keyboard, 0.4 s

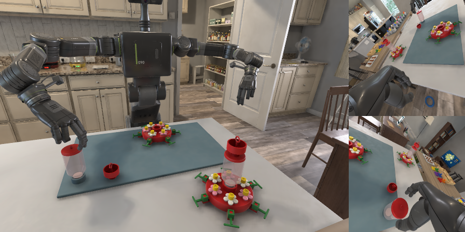R -315 303 487, 0 100 0, 96 0 -28, 72, tips 15 3 125, 23 90 125, 6 90 125, -10 40 66, -22 39 60. L 348 299 897, -1 100 0, 47 1 89, 16, tips 15 -31 124, 23 -62 125, 6 -62 125, -10 -40 66, -22 -39 59. Base. Camera 462, 1 39 92, 100 -2 0

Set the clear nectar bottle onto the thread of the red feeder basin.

R> f21 w1 x1 L> x11 thumb 0 -5 0 index 0 5 0 middle 0 4 0
